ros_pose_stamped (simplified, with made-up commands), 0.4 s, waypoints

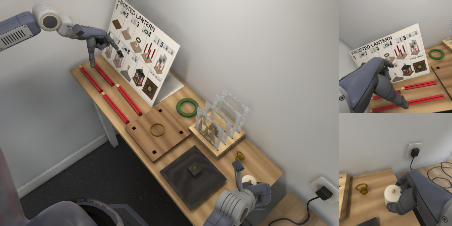R 522 -334 63, 37 33 -87, 66 -75 0, 30, tips 15 13 125, 15 72 125, 6 44 72, -10 40 63, -21 39 57. L 495 331 242, 1 -26 -97, -100 -3 0, 72, tips 15 12 123, 16 -106 124, 6 -43 74, -10 -40 66, -21 -39 60. Base. Camera 138 -306 900, 42 36 -83, 67 -74 1
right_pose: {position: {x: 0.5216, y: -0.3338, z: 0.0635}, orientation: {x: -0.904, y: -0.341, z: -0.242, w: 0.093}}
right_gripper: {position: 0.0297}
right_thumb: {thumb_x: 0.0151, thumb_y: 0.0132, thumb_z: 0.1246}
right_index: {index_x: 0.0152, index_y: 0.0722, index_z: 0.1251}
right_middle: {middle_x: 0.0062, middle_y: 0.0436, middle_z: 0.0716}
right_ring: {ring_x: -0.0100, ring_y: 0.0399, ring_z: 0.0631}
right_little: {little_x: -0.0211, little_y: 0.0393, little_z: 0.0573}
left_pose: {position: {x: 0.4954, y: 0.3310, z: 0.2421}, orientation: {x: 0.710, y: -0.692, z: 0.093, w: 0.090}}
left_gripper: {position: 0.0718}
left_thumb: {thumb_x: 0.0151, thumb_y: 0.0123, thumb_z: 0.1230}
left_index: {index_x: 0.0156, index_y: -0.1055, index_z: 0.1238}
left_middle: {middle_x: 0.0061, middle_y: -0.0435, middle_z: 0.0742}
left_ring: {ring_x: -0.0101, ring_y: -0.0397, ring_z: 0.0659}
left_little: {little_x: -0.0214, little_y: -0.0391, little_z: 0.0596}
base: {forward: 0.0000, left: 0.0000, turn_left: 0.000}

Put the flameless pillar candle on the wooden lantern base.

right_pose: {position: {x: 0.5190, y: -0.3095, z: 0.0913}, orientation: {x: -0.904, y: -0.341, z: -0.242, w: 0.092}}
right_gripper: {position: 0.0144}
right_thumb: {thumb_x: 0.0162, thumb_y: 0.0352, thumb_z: 0.1205}
right_index: {index_x: 0.0174, index_y: 0.0514, index_z: 0.1201}
right_middle: {middle_x: 0.0062, middle_y: 0.0436, middle_z: 0.0667}
right_ring: {ring_x: -0.0099, ring_y: 0.0403, ring_z: 0.0584}
right_little: {little_x: -0.0204, little_y: 0.0393, little_z: 0.0543}
left_pose: {position: {x: 0.4954, y: 0.3311, z: 0.2422}, orientation: {x: 0.710, y: -0.692, z: 0.093, w: 0.090}}
left_gripper: {position: 0.0716}
left_thumb: {thumb_x: 0.0150, thumb_y: 0.0120, thumb_z: 0.1231}
left_index: {index_x: 0.0157, index_y: -0.1057, index_z: 0.1242}
left_middle: {middle_x: 0.0061, middle_y: -0.0435, middle_z: 0.0741}
left_ring: {ring_x: -0.0102, ring_y: -0.0399, ring_z: 0.0660}
left_little: {little_x: -0.0208, little_y: -0.0394, little_z: 0.0594}
base: {forward: 0.0000, left: -0.0001, turn_left: 0.000}
